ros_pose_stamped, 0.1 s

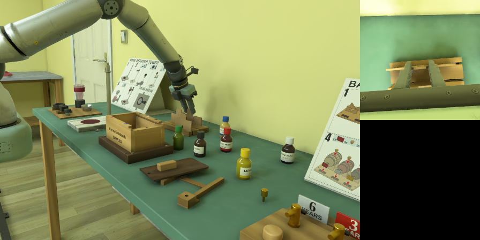R 754 -27 75, 44 3 -90, 8 -100 0, 31. Camera -11 -947 332, 60 77 -24, 79 -61 3
pose: {position: {x: 0.7540, y: -0.0271, z: 0.0752}, orientation: {x: -0.973, y: -0.039, z: -0.225, w: 0.009}}
gripper: {position: 0.0310}

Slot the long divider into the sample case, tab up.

pose: {position: {x: 0.7540, y: -0.0271, z: 0.0882}, orientation: {x: -0.973, y: -0.039, z: -0.225, w: 0.009}}
gripper: {position: 0.0210}
